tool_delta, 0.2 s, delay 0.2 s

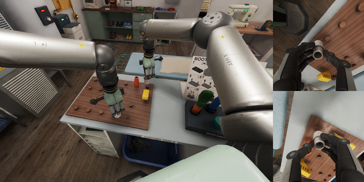R 74 475 592, 1 100 0, 32 -1 -95, 25, tips 0 -19 145, 23 14 145, 0 23 147, -23 15 145. L -108 472 318, 0 100 1, -48 -1 88, 26, tips 0 21 145, 23 -18 146, 0 -22 147, -23 -17 146. Base. Camera 1477, 0 73 68, 100 0 0

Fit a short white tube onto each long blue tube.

R430528441500500501485t500502499i500502501m500492498r500501500 L543482433500500488483t500488496i500505499m500511497r500505499 B500500500
